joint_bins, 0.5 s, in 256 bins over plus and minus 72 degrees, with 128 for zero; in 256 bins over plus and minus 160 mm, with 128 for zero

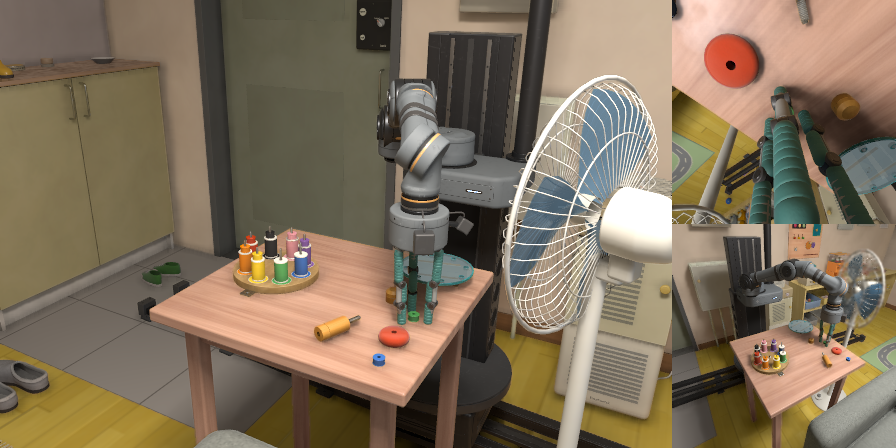R joints 30 -57 61 47 -24 85 2, 641 152 15, 0 0 -100, 0 -100 0, 38. Torso joints 627. Base. Camera 1534 492 550, -81 -46 -36, -49 87 0

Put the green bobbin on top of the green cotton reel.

128 128 128 128 128 128 128 29 128 128 128 128
